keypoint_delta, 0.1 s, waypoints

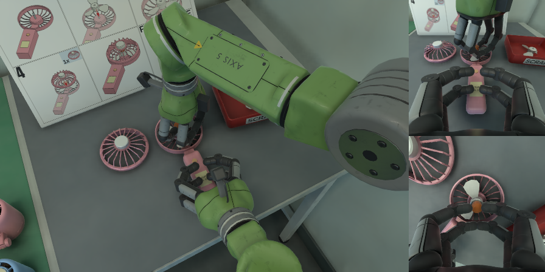R -44 576 376, 0 100 0, 43 0 90, 13, tips 18 -14 130, 18 15 130, -18 6 130, -18 -6 130. L -11 560 280, -36 44 83, 92 0 40, 8, tips 18 12 131, 18 -12 131, -18 -12 131, -18 12 131. Base. Camera 604, -1 85 53, 100 1 0

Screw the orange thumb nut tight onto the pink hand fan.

R493501494498500518502500481t500511495i500484491m500485490r500515490 L498511498496502499504501502t500500500i500500500m500503500r500508505 B500500500
